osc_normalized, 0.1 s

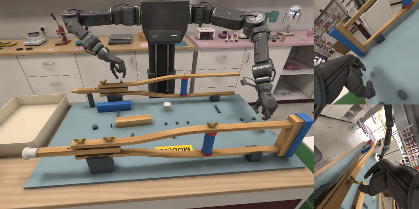R 398 -251 191, 30 12 -95, -3 99 11, 10, tips 13 24 104, 13 55 105, 6 36 62, -8 34 55, -18 33 50. L 625 373 72, -1 -1 -100, -100 -6 1, 19, tips 13 -18 90, 14 -61 92, 5 -37 62, -9 -34 55, -18 -33 50. Base. Camera 1207 -118 551, -83 5 -55, 7 100 -1

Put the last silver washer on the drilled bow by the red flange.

[0.002, -0.001, -0.001, 0.000, 0.000, 0.000, 0.75, 0.000, 0.000, 0.000, 0.000, 0.000, 0.000, 0.000, 0.000, 0.000, 0.000, 0.000, 0.000, 0.000, 0.000, 0.000, 0.046, 0.021, -0.062, -0.002, -0.006, 0.068, 0.51, 0.000, 0.000, 0.000, 0.000, 0.000, 0.000, 0.000, 0.000, 0.000, 0.000, 0.000, 0.000, 0.000, 0.000, 0.000, 0.000, 0.000, 0.000]
